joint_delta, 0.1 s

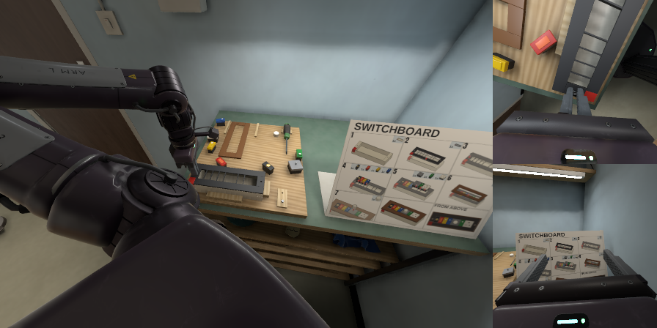R joints 14 26 19 142 -67 -29 -109, 496 -157 1146, 87 49 -7, 50 -86 11, 110. L joints 48 139 -55 139 -69 22 -111, 199 456 942, 0 0 -100, -57 -82 0, 8. Torso joints 654. Base. Head 50 47. Camera 103 63 1365, 43 53 -73, 77 -64 0

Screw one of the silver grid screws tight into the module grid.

R501501500500500500501500 L489504502499511503217492 B500500500
